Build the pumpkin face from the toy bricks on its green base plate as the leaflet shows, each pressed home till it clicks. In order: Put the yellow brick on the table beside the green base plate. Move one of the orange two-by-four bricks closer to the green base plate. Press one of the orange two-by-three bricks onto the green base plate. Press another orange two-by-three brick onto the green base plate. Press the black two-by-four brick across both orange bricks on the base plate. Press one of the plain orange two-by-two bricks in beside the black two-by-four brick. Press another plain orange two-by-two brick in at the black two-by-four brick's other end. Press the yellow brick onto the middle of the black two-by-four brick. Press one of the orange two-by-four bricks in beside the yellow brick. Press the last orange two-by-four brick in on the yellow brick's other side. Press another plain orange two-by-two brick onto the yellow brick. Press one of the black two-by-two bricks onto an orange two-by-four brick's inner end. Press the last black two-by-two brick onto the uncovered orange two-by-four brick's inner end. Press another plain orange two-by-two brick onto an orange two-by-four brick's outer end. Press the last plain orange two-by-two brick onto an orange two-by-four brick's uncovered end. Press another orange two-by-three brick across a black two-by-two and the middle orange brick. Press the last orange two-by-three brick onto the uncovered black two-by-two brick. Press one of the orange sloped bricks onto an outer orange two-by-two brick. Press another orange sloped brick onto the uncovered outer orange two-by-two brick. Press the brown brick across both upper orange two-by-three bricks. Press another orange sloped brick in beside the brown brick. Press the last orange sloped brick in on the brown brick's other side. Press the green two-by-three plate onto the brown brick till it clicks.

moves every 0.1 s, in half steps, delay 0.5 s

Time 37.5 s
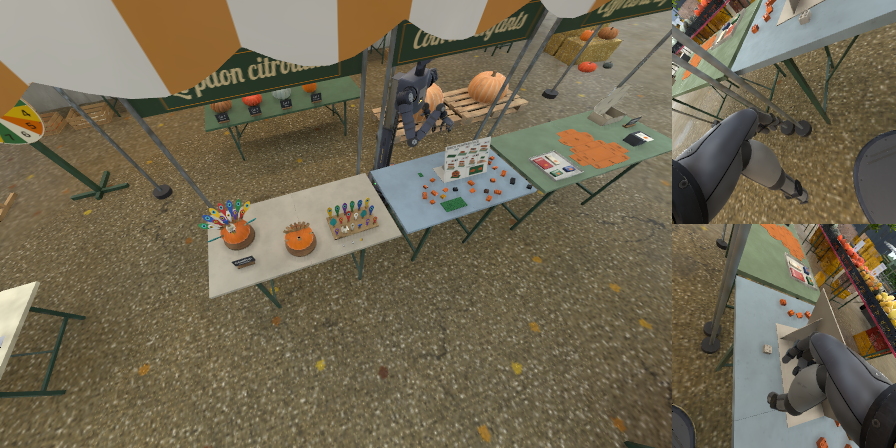C556 R726800687500600500597500474032t515514624i515579625m506543574r490541566l479539559e650802659 L726851770494600502420494559096t515512623i521394624m504394625r487393622l472396602e653778835

B462504413
R500500500 L500500500 B461505411
B459505412
B459505412
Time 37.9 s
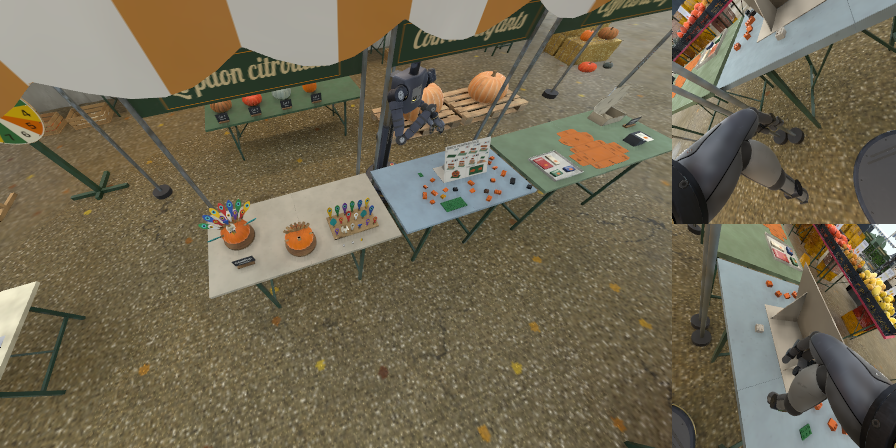C556 R708800683500600500591501459032t515514624i515579625m506543574r490541566l479539559e632802666 L720851765495600503430494571096t515512623i521394624m504394625r487393622l472396602e657778840

B459505414
B460505416
B461505421
B463505426
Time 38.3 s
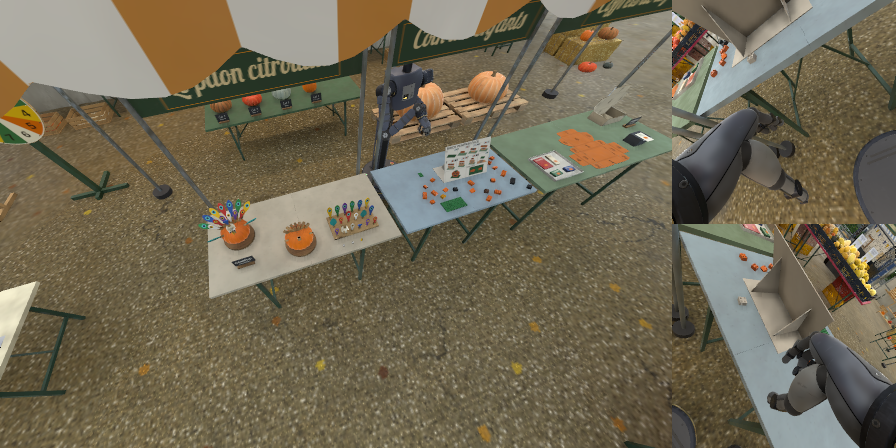C556 R678799683500600501579500438032t515514624i515579625m506543574r490541566l479539559e602802684 L710851759496600504448494586096t515512623i521394624m504394625r487393622l472396602e666778847

B465504432
R502500500 B468504439
B471503445
R502500499 B475503452
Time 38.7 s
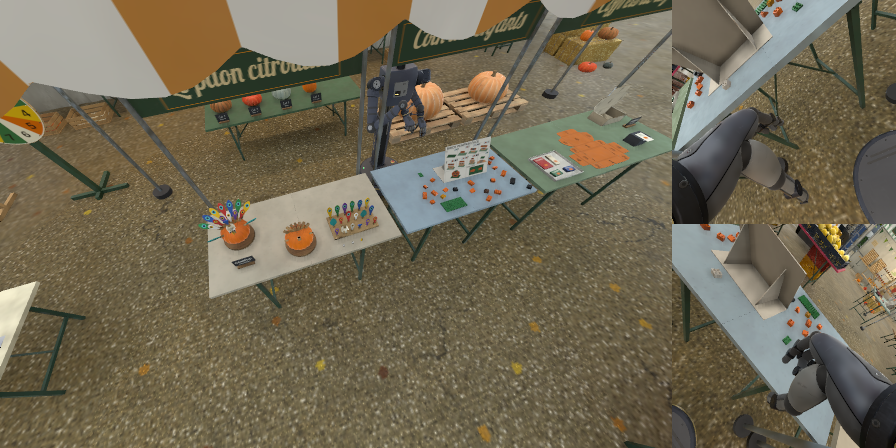C556 R648799691500600501561500421032t515514624i515579625m506543574r490541566l479539559e574802711 L698851757497600505472494596096t515512623i521394624m504394625r487393622l472396602e678778852

B479503460
B483503467
B487502477
R502500499 B492502486
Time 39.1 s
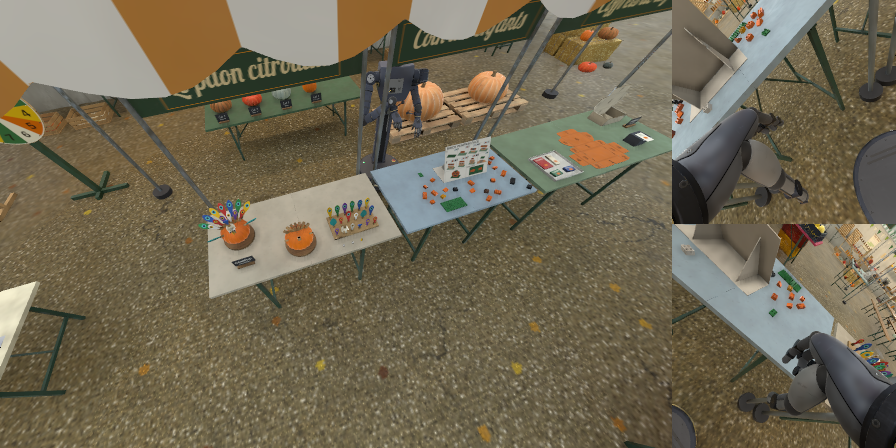C556 R626799703500600500543500410032t515514624i515579625m506543574r490541566l479539559e557802739 L688851757498600505492494600096t515512623i521394624m504394625r487393622l472396602e689778855

R502500499500498500500 L502500500 B497502493
B501502494
B503502488
B505502477
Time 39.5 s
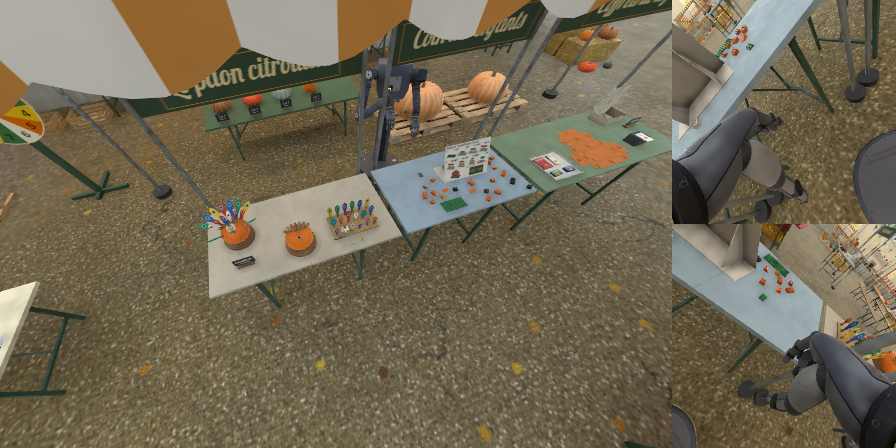C556 R614799713500600500531500405032t515514624i515579625m506543574r490541566l479539559e549802760 L682851759499600506505494600096t515512623i521394624m504394625r487393622l472396602e696778856

B507502467
L498500500 B509502459
B511501451
R499502498 B512501444
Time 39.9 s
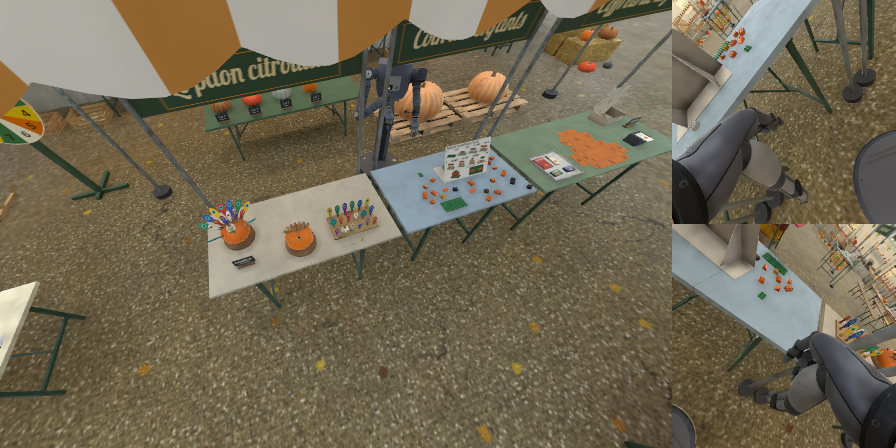C556 R613799713500600500531500405032t515514624i515579625m506543574r490541566l479539559e548802762 L682851759499600506506494600096t515512623i521394624m504394625r487393622l472396602e697778855

B514501436
R498500501500502500500 B516501430
L498498500 B517500422
B518500415
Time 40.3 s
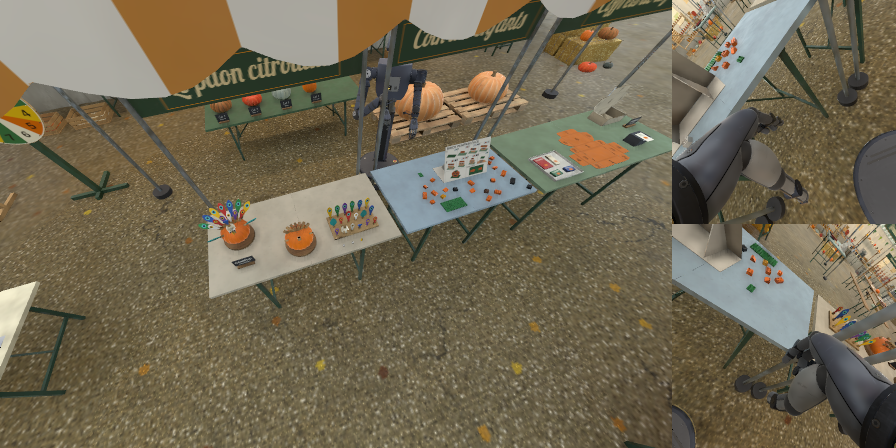C556 R605799712500600500523500403032t515514624i515579625m506543574r490541566l479539559e545802765 L677851751499600506514495599096t515512623i521394624m504394625r487393622l472396602e699778848

B519500411
R498500500 B521499408
B521499403
B522499401
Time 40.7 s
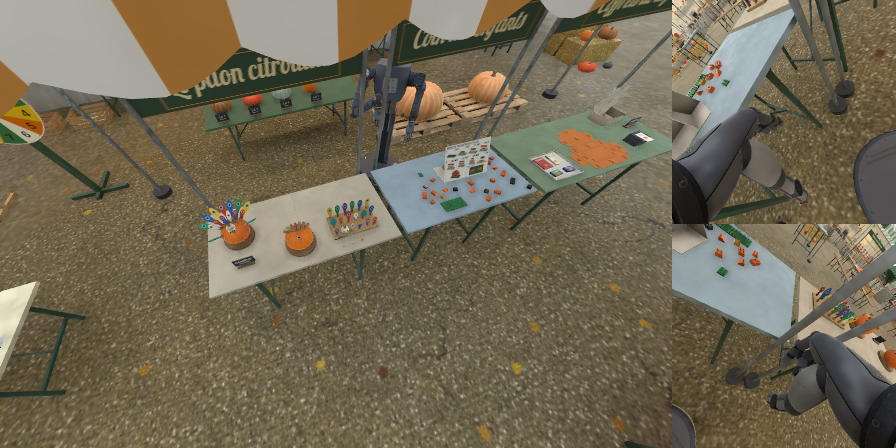C556 R584799711500600500503500400032t515514624i515579625m506543574r490541566l479539559e535802775 L663851736500600506533494594096t515512623i521394624m504394625r487393622l472396602e703778825

B522499401
R500500502 B522498402
B522498402
B522498407
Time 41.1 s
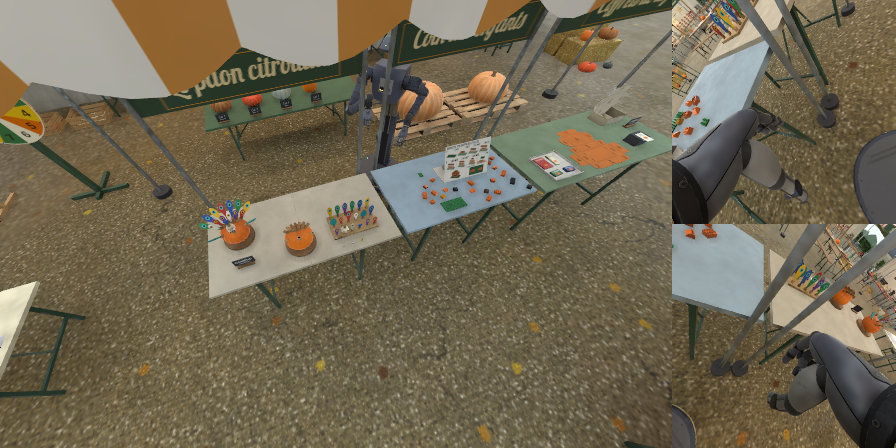C556 R560799715500600500480500402032t515514624i515579625m506543574r490541566l479539559e527802789 L642851722502600506553494584096t515512623i521394624m504394625r487393622l472396602e702778799

B521498411
B520498414
B519499420
B518499426
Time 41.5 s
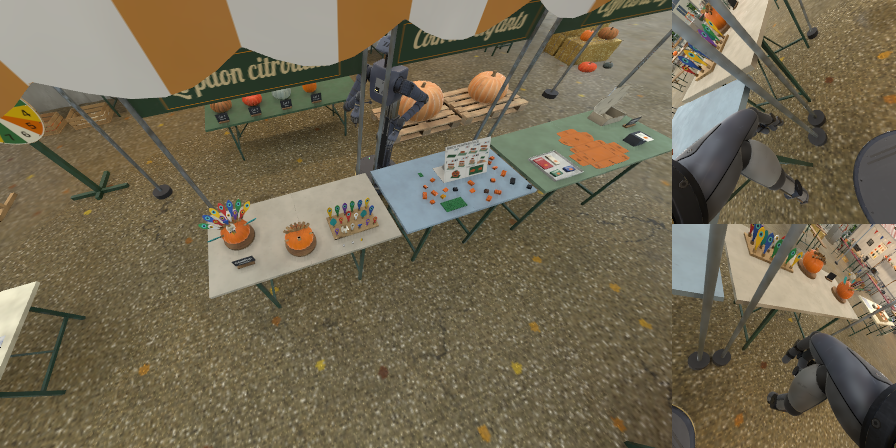C556 R538800725500600500459500409032t515514624i515579625m506543574r490541566l479539559e523802802 L620851713503600505571494570096t515512623i521394624m504394625r487393622l472396602e697778778

B516499432
B514499439
B512499448
R502498499 L502500500 B511499457
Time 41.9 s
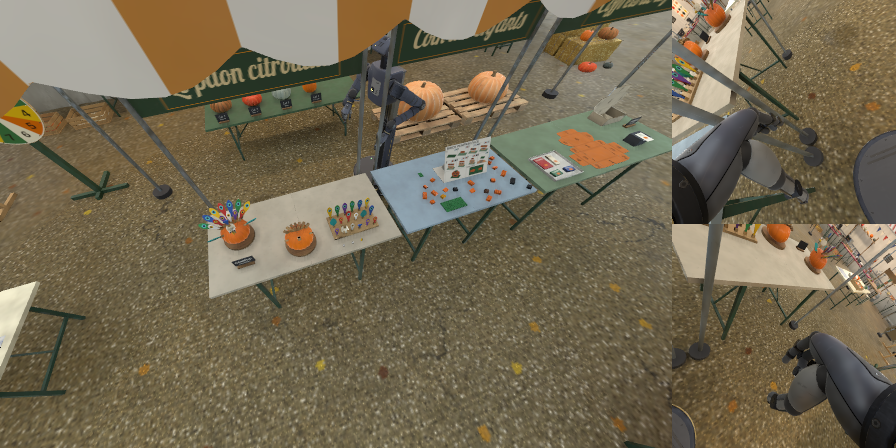C556 R518800740500600500439500421032t515514624i515579625m506543574r490541566l479539559e522802819 L595851709504600504585494552096t515512623i521394624m504394625r487393622l472396602e684778754

B509499465
B506499475
B504500484
R502500499500498500500 L504500499
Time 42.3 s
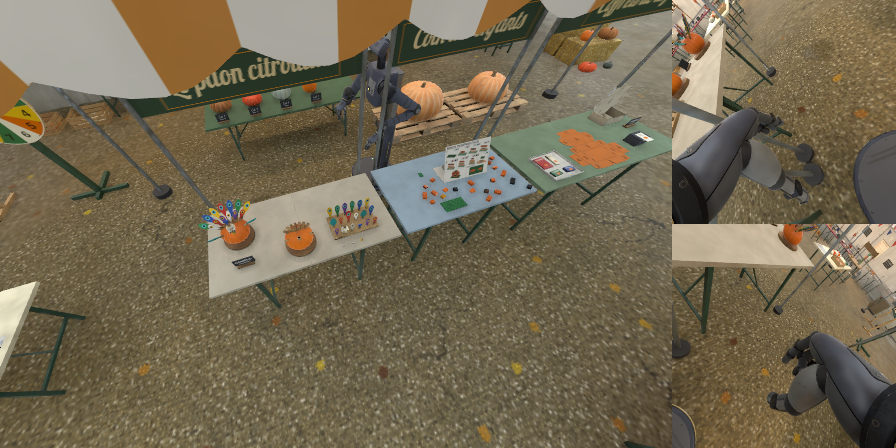C556 R506800754500600500426500433032t515514624i515579625m506543574r490541566l479539559e523802832 L575851710505600504593494536096t515512623i521394624m504394625r487393622l472396602e671778738

B502500500
B505500502
B509500502
B512500500
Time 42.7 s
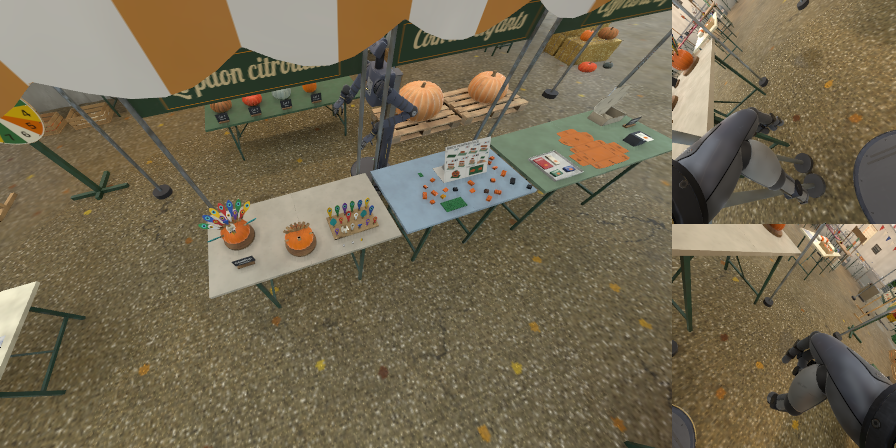C556 R500799763500600500420500441032t515514624i515579625m506543574r490541566l479539559e525802839 L565851712505600503596494527096t515512623i521394624m504394625r487393622l472396602e662778730

L496500501500500498500 B516500499
B520500498
B523499498
B526499498
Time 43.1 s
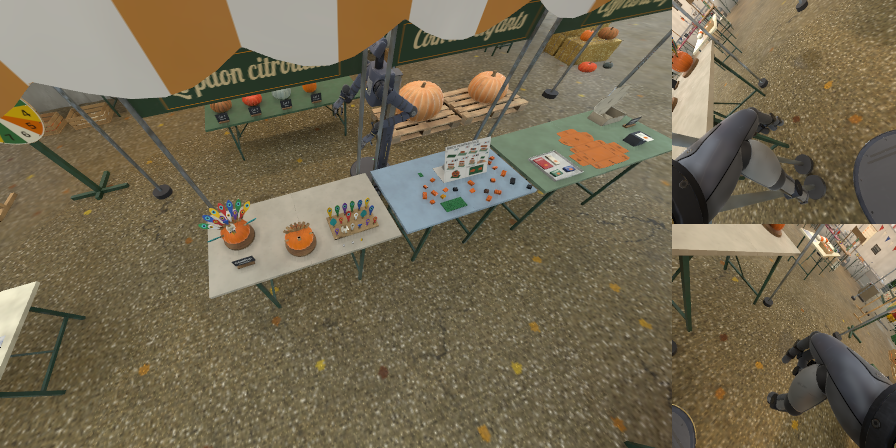C556 R499799762500600500420500440032t515514624i515579625m506543574r490541566l479539559e523802839 L564851712505600503596495527096t515512623i521394624m504394625r487393622l472396602e660778729

B530499499
B534499500
B537499500
B540499501
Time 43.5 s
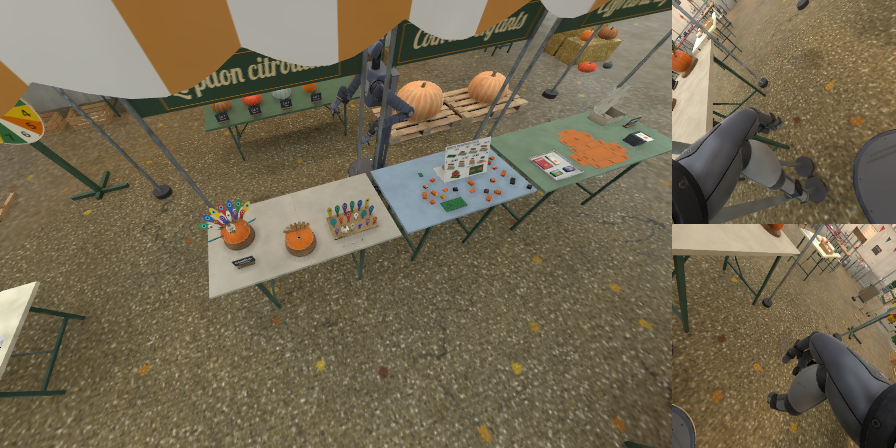C556 R492799760500600500420500440032t515514624i515579625m506543574r490541566l479539559e518802838 L558851710506600503596494527096t515512623i521394624m504394625r487393622l472396602e655778728

B544500502
B547500503
B550500502
B552500501
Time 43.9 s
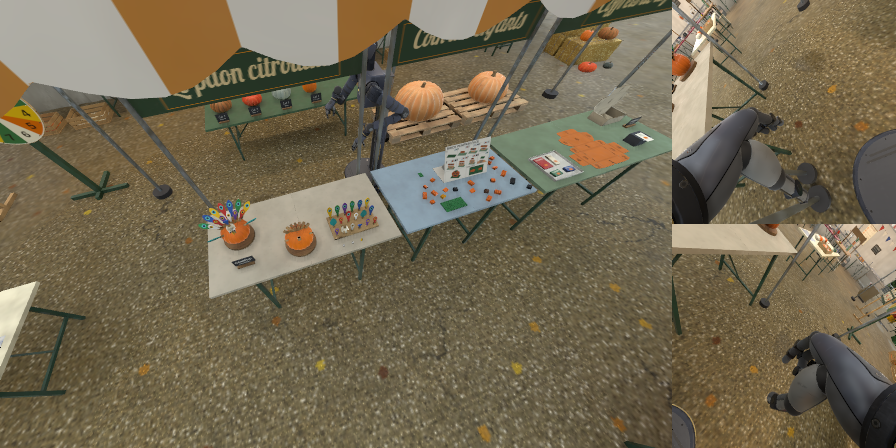C556 R479799758500600500420500440032t515514624i515579625m506543574r490541566l479539559e506802835 L544851708505600503596494527096t515512623i521394624m504394625r487393622l472396602e642778725

B555500502
B557500503
B560500503
B563500502
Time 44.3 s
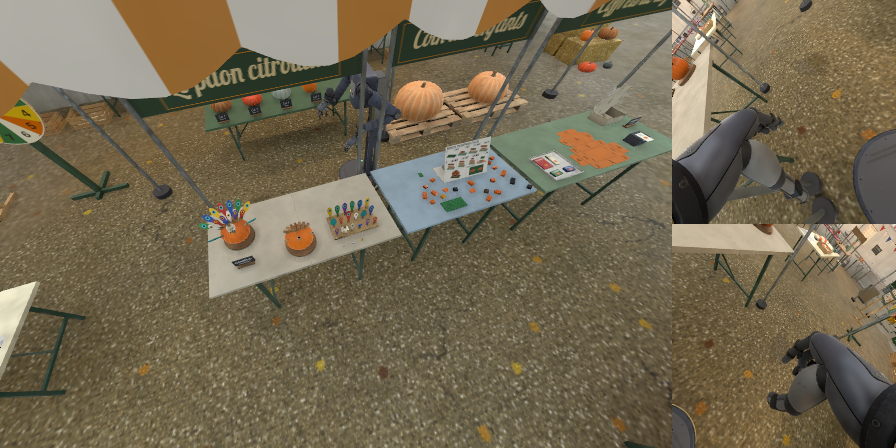C556 R458799753500600500420500440032t515514624i515579625m506543574r490541566l479539559e482802830 L523851703505600503596494527096t515512623i521394624m504394625r487393622l472396602e619778721

B565500502
B567500502
B568500503
B570500503
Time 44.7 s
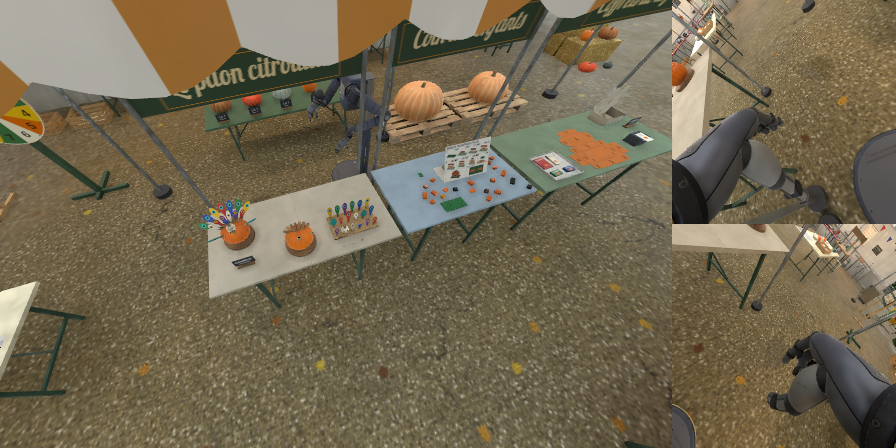C556 R434799747500600500421500439032t515514624i515579625m506543574r490541566l479539559e458802825 L500851698505600503596494528096t515512623i521394624m504394625r487393622l472396602e596778716

B572500503
B574500502
B574500502
B575500503
